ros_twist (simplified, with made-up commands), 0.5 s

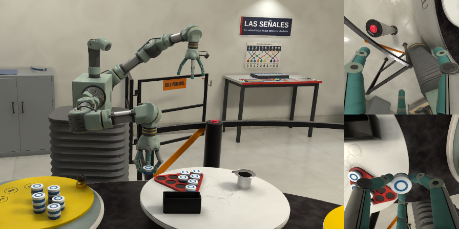R 349 -597 209, 0 0 -100, -86 51 0, 40, tips 0 -29 146, 24 14 146, -24 14 146. L 560 102 500, 0 0 -100, 0 -100 0, 142, tips 0 82 147, 71 -41 147, -71 -41 147. Base. Camera 394 -2067 837, 3 97 -26, 100 -2 4

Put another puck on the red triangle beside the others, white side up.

right_twist: {linear: {x: 0.206, y: 0.100, z: -0.030}, angular: {x: 0.00, y: 0.01, z: 0.41}}
right_gripper: {position: 0.025}
right_thumb: {thumb_x: 0.000, thumb_y: 0.000, thumb_z: 0.000}
right_index: {index_x: 0.000, index_y: 0.000, index_z: 0.000}
right_middle: {middle_x: 0.000, middle_y: 0.000, middle_z: 0.000}
left_twist: {linear: {x: 0.001, y: 0.000, z: 0.000}, angular: {x: 0.00, y: 0.00, z: 0.00}}
left_gripper: {position: 0.142}
left_thumb: {thumb_x: 0.000, thumb_y: 0.000, thumb_z: 0.000}
left_index: {index_x: 0.000, index_y: 0.000, index_z: 0.000}
left_middle: {middle_x: 0.000, middle_y: 0.000, middle_z: 0.000}
cmd_vel: {linear: {x: 0.000, y: 0.000}, angular: {z: 0.000}}
